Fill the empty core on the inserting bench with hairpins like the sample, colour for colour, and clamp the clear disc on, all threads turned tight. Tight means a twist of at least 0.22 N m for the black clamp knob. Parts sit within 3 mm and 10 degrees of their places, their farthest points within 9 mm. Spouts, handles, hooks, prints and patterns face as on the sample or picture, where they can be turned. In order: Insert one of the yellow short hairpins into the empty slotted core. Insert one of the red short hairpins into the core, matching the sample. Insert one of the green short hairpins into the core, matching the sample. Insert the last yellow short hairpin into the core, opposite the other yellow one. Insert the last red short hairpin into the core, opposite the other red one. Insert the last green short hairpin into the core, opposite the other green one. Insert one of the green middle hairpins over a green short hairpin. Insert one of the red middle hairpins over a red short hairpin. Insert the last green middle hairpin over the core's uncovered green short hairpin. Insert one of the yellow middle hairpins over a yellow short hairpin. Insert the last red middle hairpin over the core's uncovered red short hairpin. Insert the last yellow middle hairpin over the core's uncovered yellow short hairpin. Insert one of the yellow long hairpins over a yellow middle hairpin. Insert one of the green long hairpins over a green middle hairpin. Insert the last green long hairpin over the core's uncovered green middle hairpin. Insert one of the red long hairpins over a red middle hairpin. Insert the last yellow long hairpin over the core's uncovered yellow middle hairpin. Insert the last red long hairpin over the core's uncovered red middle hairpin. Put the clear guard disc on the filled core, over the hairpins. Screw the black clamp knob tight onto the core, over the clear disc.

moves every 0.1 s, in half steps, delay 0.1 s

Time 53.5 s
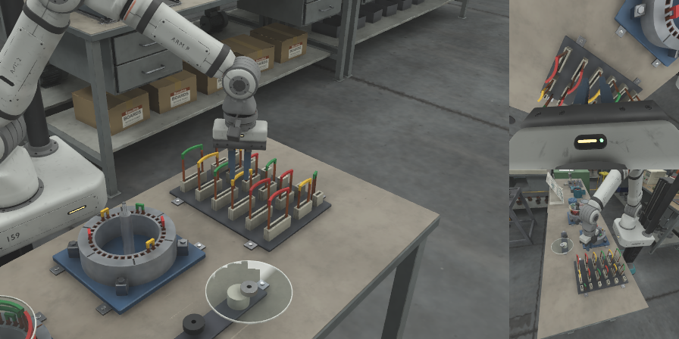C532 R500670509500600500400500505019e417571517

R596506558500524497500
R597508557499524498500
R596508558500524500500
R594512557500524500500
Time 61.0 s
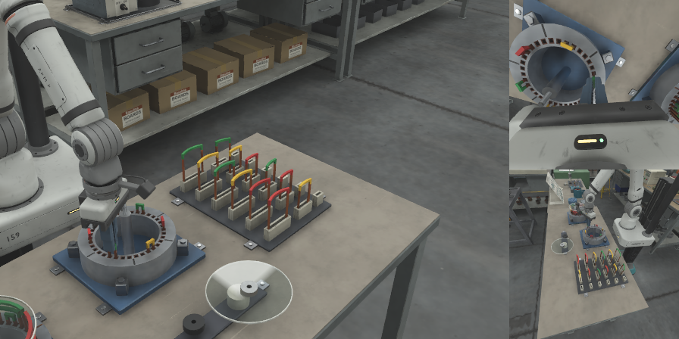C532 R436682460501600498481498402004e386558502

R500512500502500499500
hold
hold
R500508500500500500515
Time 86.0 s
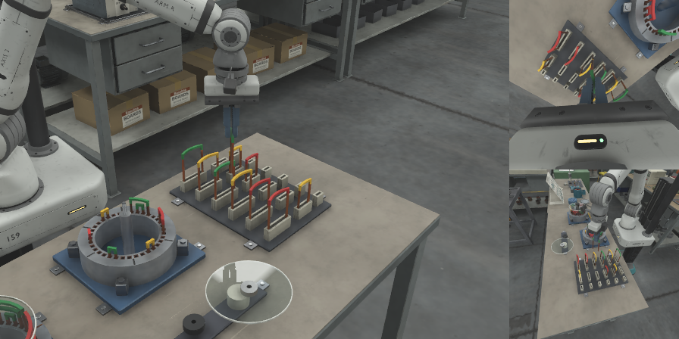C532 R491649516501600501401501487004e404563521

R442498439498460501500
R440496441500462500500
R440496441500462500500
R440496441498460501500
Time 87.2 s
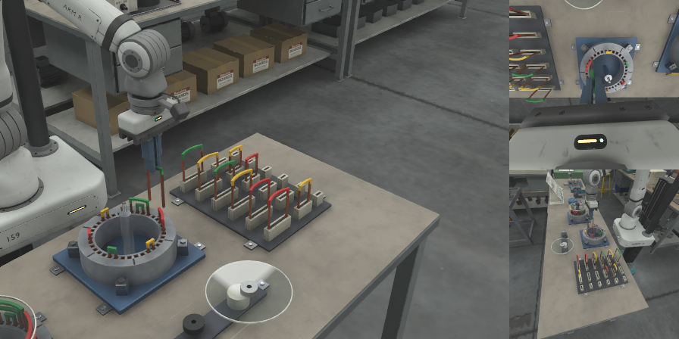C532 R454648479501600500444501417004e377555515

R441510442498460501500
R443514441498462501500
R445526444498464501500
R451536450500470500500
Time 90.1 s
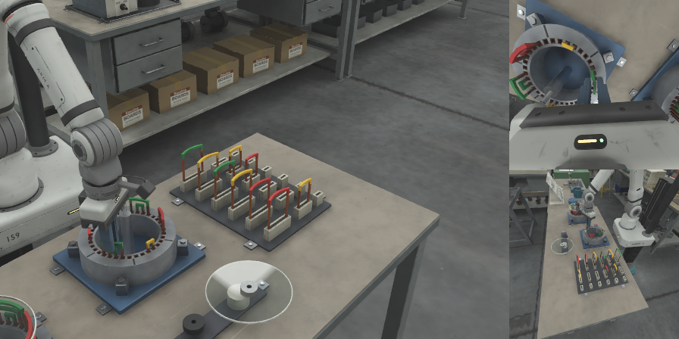C532 R436681461500600501481501402016e385558502

R500490500
R502478499
R511460507500496500500
R529440520500490500500
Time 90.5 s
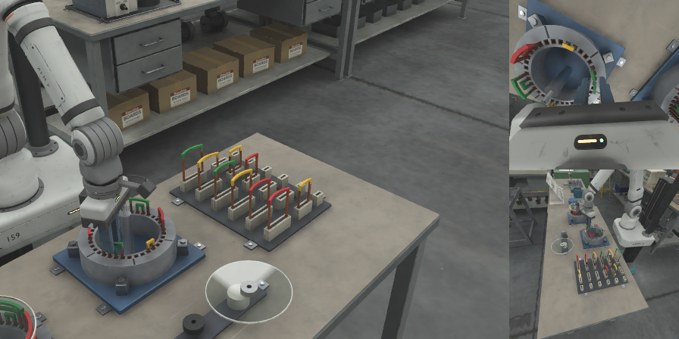C532 R437679460500600501481501402019e384558503

R555438535500482500500
R579450548500474500500
R593470555500470500500
R598484559500468500500
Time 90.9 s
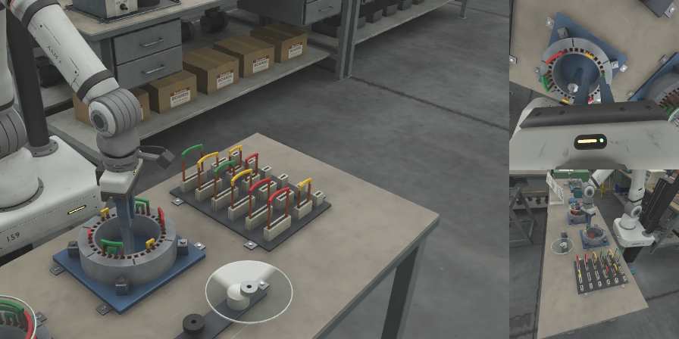C532 R447668467500600500493501400019e383557508

R600492560502468499500
R601498562502468499500
R601502562502470499500
R600504560500470500500
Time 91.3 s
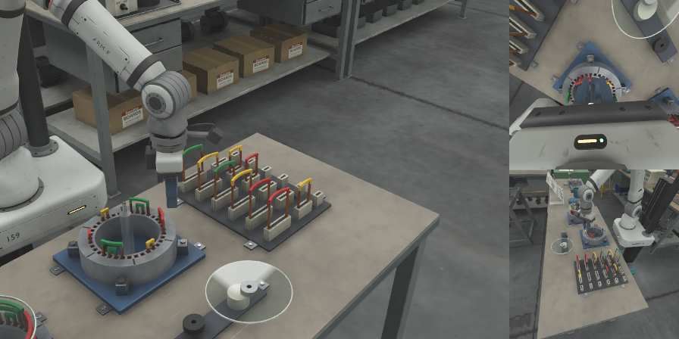C532 R467666479500600501515501401019e394560509

R600504560499470498500
R600506560500468497500
R600506560502468499500
R598506559502468499500
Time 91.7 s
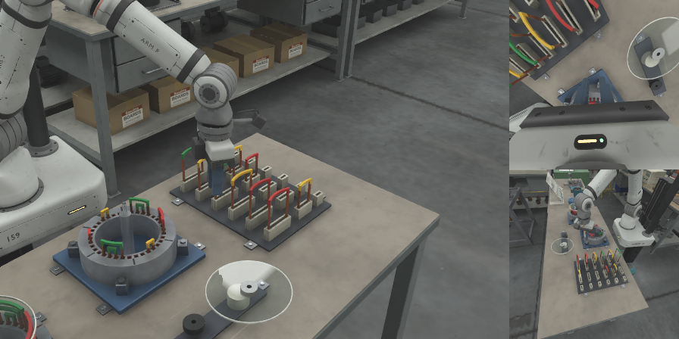C532 R488666491500600500537500407019e408566511

R600506560502468499500
R598504561500470500500
R598506561500470500500
R600508560500468497500
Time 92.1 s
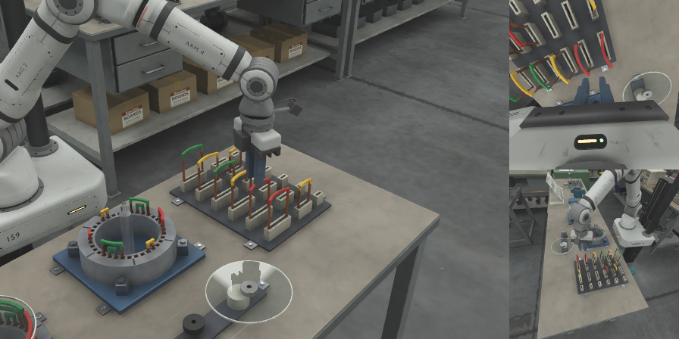C532 R506667502500600501555501416019e423575515

R596512558500470497500
R590514555500474500500
R573518543500482500500
R549518527
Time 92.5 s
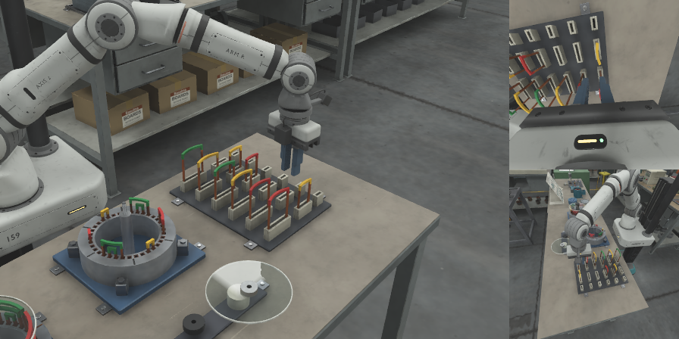C532 R528669516500600500573500431019e438590520

R524512514500498497500
hold
hold
hold
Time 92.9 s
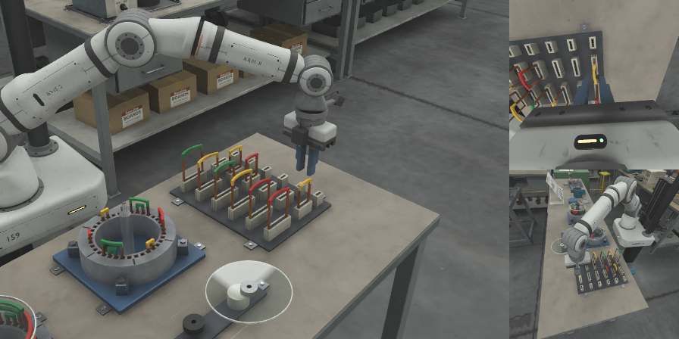C532 R535672520500600500575500434019e444597522

hold
R500500500
R500504500
R500512500
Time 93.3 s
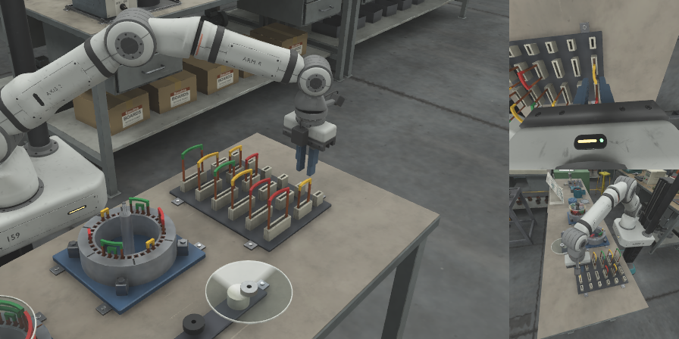C532 R535672520501600500575500434019e444597522

R500524500500498500500
R500534500
R500534500
R500528500
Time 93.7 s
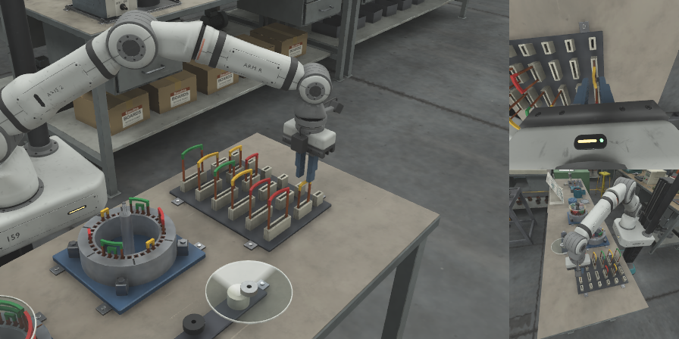C532 R535677520500600500576500435019e445598521

R500518500500500500481
R498510501
R498504501
hold
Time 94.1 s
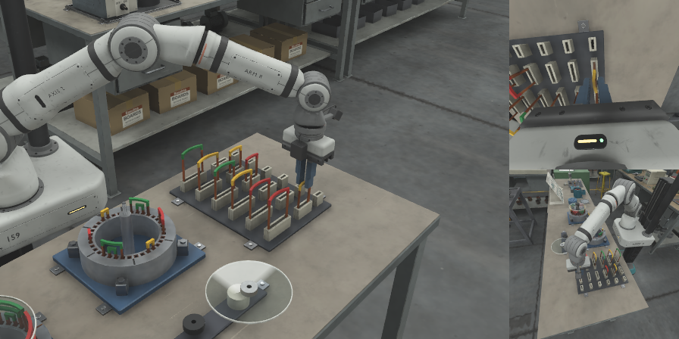C532 R535681520500600500576500435009e445599521

hold
hold
hold
R500486500
R500468500
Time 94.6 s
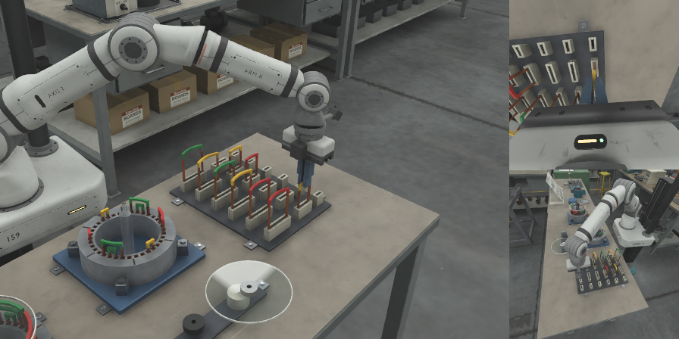C532 R535681520500600500576500435004e445599522

R500436500
R499416498500504500500
R492414494500516500500
R484430490500530500500
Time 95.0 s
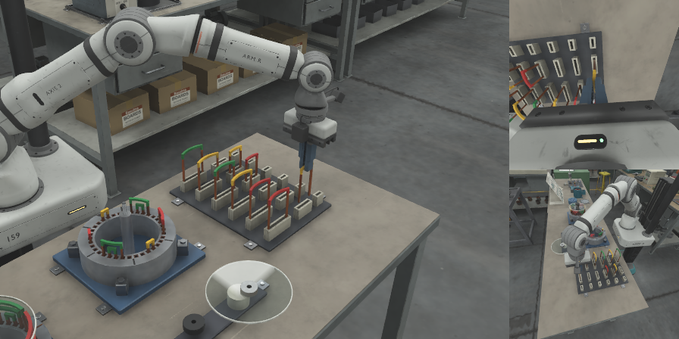C532 R535667520501600500575500433004e443596522

R478448487500538500500
R476460484500540500500
R473468481500540500500
R471472480501540502500
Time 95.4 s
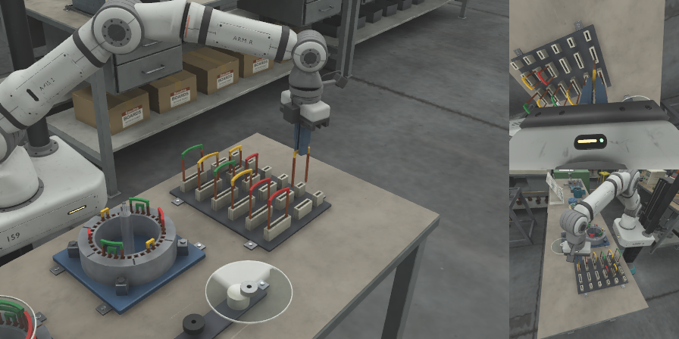C532 R530657517501600500554500416004e439590520

R468476480501538502500
R466478479500538500500
R465482477500540500500
R464484475500540500500
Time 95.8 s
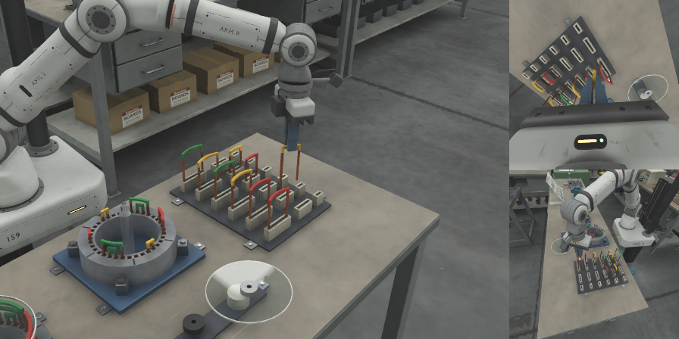C532 R524653512501600501529501404004e433584518

R464486475498540501500
R464488475498540501500
R462490477500540500500
R462492477500538500500
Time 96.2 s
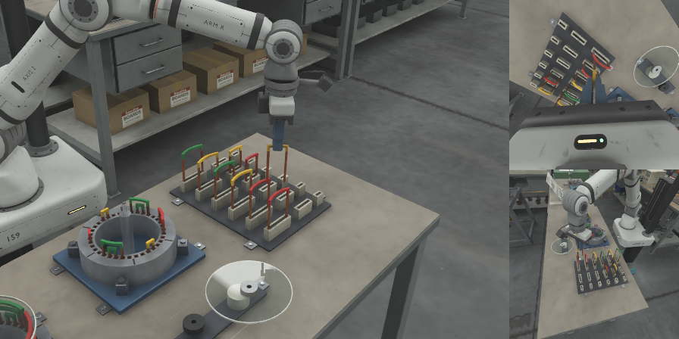C532 R516650507500600500500500400004e426578517

R462492477500538500500
R464494475500540500500
R463494474500540500500
R463496474500540500500
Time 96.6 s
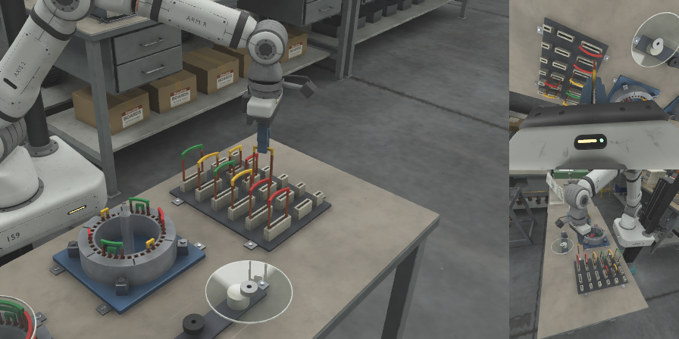C532 R509649503501600500476501403004e419572515

R462496477500540500500
R461496475500540500500
R461498475500538500500
R461498475500538500500
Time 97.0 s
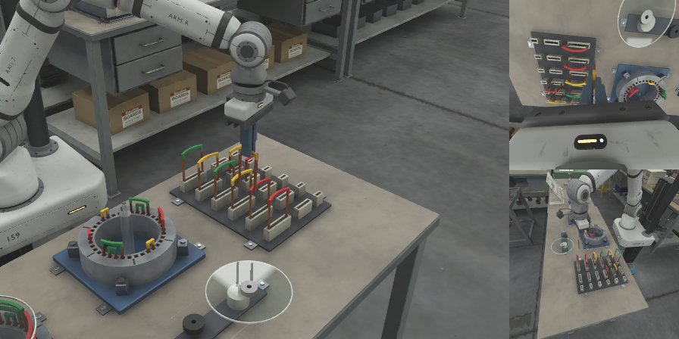C532 R501648497501600500446501416004e413568513

R464498475500540500500
R464498475500540500500
R464498475500540503500
R461498475500540503500
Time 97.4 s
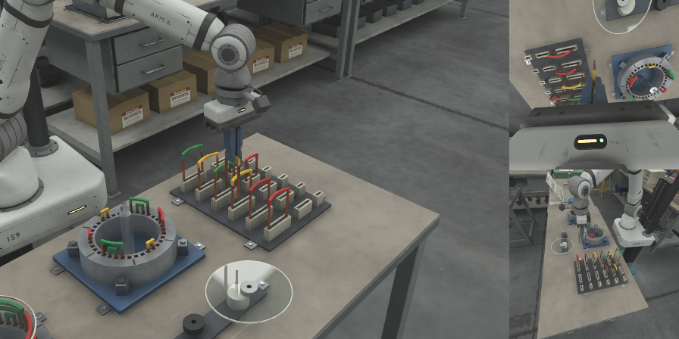C532 R493648492501600500425501434004e407565512

R461498475500540500500
R461498475500538500500
R461498475500538500500
R464498475500540500500
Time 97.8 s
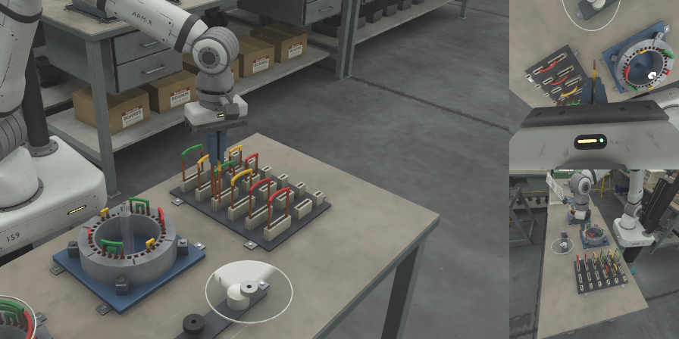C532 R485648487501600501409501458004e401562511

R464498475500540500500
R461498475500540500500
R463502474500540500500
R464500475500540500500
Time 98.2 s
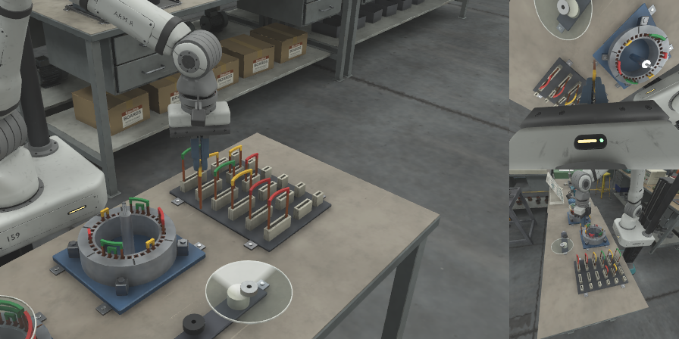C532 R477648482501600501401501486004e395560511

R462502477498538501500
R462502477498538501500
R461504475500540500500
R463504474500540500500
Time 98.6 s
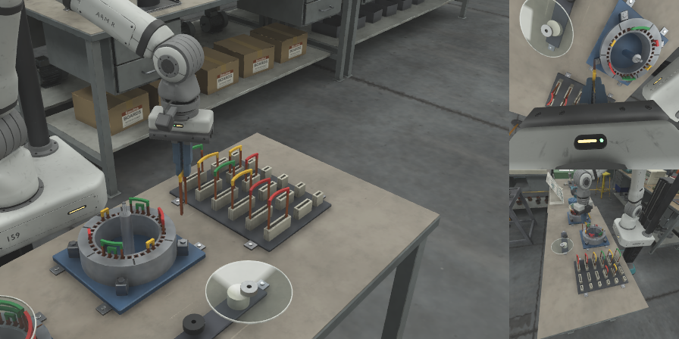C532 R470649477501600500401501514004e390558510

R463506474500540500500
R464508475500538500500
R464510475500540500500
R465512477500540500500
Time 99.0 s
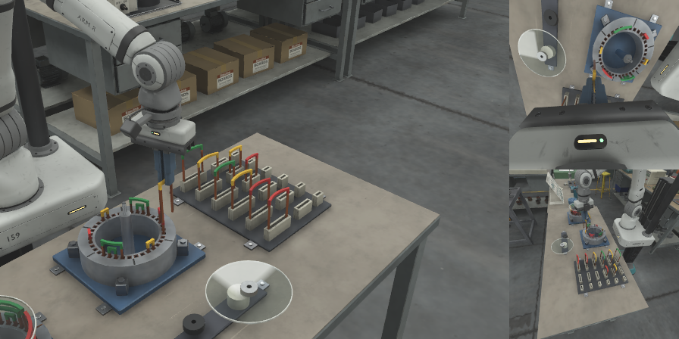C532 R462650472501600500409501541004e386557510

R464520478498538501500
R466528479498532501500
R475532482500522500500
R485530489500512500500
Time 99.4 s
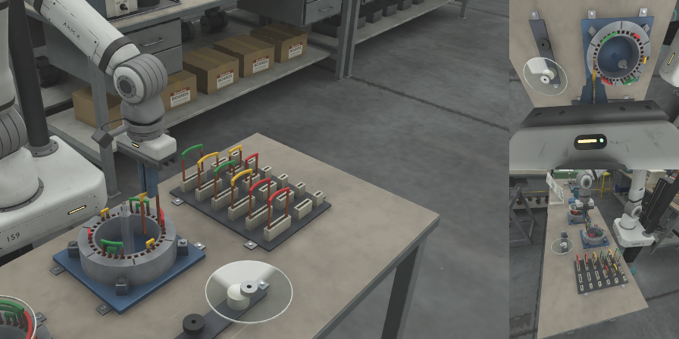C532 R455655467501600500422501563004e383557510

R495518497
R498506501
hold
hold
